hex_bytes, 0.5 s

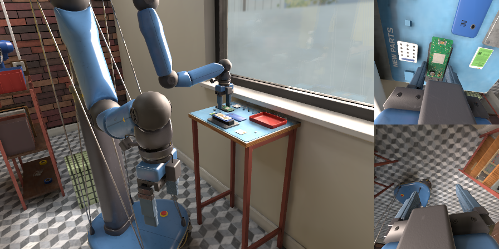R -78 384 452, 0 100 0, -38 0 -93, 94. L 184 475 1357, 0 100 0, -85 0 -52, 49. Base. Camera 495, -2 39 92, 100 6 0

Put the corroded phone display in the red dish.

8008008008008008000008FE90F5D6800800800828800800800
